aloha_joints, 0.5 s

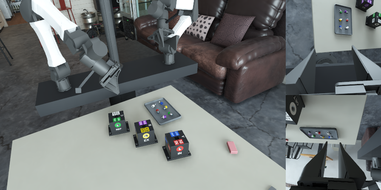R joints 32 -7 132 22 63 -40, 305 -84 110, 16 64 -75, -98 19 -5, 24. L joints 63 -64 142 68 112 -111, 217 218 215, 57 -29 -77, 9 -91 40, 75. Camera 982 -200 522, -79 27 -55, 37 92 -8
[1.100, -1.115, 2.479, 1.187, 1.962, -1.941, 1.00, 0.563, -0.118, 2.304, 0.392, 1.097, -0.698, 0.32]

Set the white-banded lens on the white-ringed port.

[1.100, -1.115, 2.479, 1.187, 1.962, -1.941, 1.00, 0.650, 0.377, 1.807, 0.643, 0.960, -1.072, 0.32]
